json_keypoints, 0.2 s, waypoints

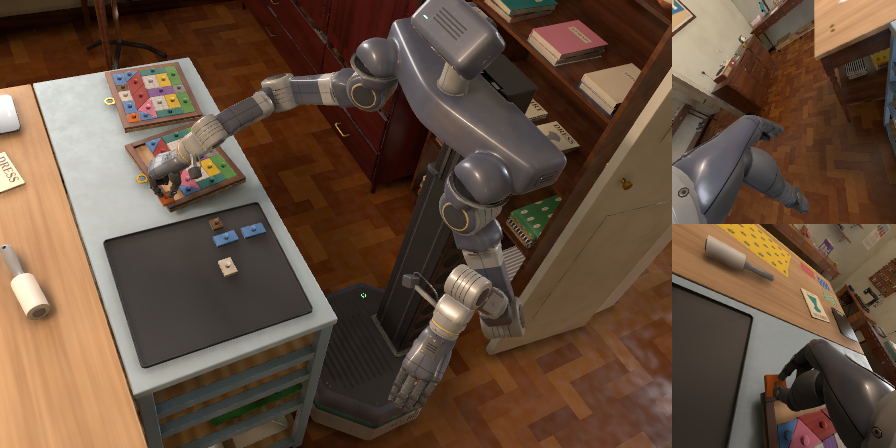R 584 -313 76, 0 0 -100, 92 -40 0, 2, tips 15 35 125, 16 59 126, 7 45 65, -10 42 58, -22 41 52. L 309 420 170, 0 0 -100, -87 -50 0, 96, tips 15 12 123, 21 -106 124, 4 -106 125, -13 -107 122, -28 -104 102. Base. Camera 848 786 1296, -39 -52 -75, -88 46 14
{"right": {"points": [583.9, -312.7, 196.3, 574.3, -308.5, 76.2, 594.5, -317.3, 76.3], "thumb": [14.8, 34.7, 124.8], "index": [15.6, 58.9, 125.7], "middle": [6.7, 44.6, 64.5], "ring": [-9.8, 41.6, 57.7], "little": [-21.5, 40.8, 52.3]}, "left": {"points": [309.8, 419.6, 289.8, 259.2, 390.7, 169.9, 359.6, 448.8, 169.7], "thumb": [15.1, 12.0, 123.1], "index": [21.1, -105.7, 124.2], "middle": [4.0, -106.2, 125.3], "ring": [-12.5, -106.9, 121.5], "little": [-28.1, -104.4, 102.2]}, "base": [0.0, 0.0, 0.000]}

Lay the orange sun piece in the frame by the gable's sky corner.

{"right": {"points": [561.0, -341.8, 191.2, 551.9, -337.3, 71.3, 570.3, -345.1, 71.2], "thumb": [15.7, 44.4, 121.9], "index": [16.6, 50.3, 123.0], "middle": [6.6, 44.7, 64.5], "ring": [-9.9, 41.7, 57.6], "little": [-20.5, 40.9, 52.8]}, "left": {"points": [309.8, 419.4, 290.1, 259.2, 390.6, 170.2, 359.6, 448.7, 169.9]}, "base": [-0.1, -0.3, 0.000]}
